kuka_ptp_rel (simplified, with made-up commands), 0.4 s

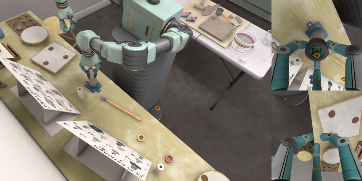R joints 135 75 -125 131 -111 110 -128, 334 -363 193, 0 0 -100, 82 -57 0, 20, tips 0 -18 146, 16 9 147, -16 9 147. L joints 108 4 -109 101 -99 83 -118, 417 -56 130, 0 0 -100, -100 10 0, 49, tips 0 32 146, 27 -17 146, -29 -15 146. Torso joints 367. Base. Camera 807 523 989, -46 -32 -83, -68 73 10

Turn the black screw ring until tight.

R: PTP_REL {A1 -0.12, A2 -0.23, A3 0.06, A4 -0.03, A5 0.11, A6 -0.13, A7 0.21}
R: GRIP(19.9)
L: PTP_REL {A1 0.96, A2 -0.37, A3 -1.26, A4 -0.02, A5 1.43, A6 -1.57, A7 -32.00}
L: GRIP(34.1)
L: SET_index({index_x 1.9, index_y 1.9, index_z 0.8})
L: SET_middle({middle_x 1.3, middle_y -2.5, middle_z 0.7})
